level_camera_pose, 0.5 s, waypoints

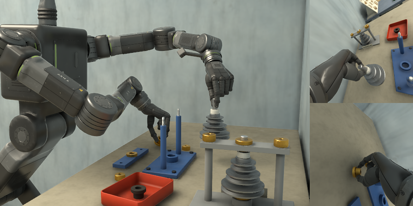R 19 330 1253, 9 98 -19, 94 -2 33, 9, tips 13 30 123, 23 62 125, 6 45 63, -10 43 56, -22 41 51. L 191 170 1077, 1 100 -9, -16 9 98, 1, tips 17 -37 124, 16 -60 125, 7 -45 63, -10 -43 56, -22 -42 51. Base. Camera 1168, 0 15 99, 100 1 0
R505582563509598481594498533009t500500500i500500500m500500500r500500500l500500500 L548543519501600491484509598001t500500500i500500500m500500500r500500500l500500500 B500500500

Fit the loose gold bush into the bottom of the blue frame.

R501583569495599516591498541000t508527490i497475489l501499500 L548541519501600491484510598000t505459475i509540475
